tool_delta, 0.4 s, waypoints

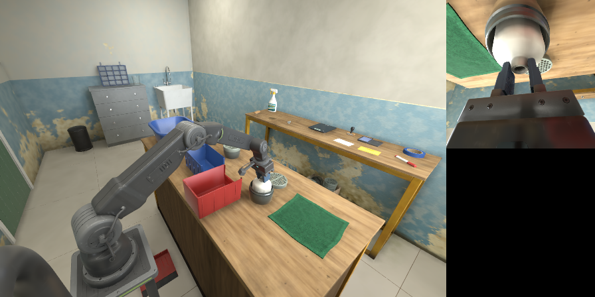R 189 513 709, 22 96 16, -57 0 82, 27. Camera 636, 0 46 89, 100 0 0

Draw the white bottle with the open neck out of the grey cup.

R479502425500500500473
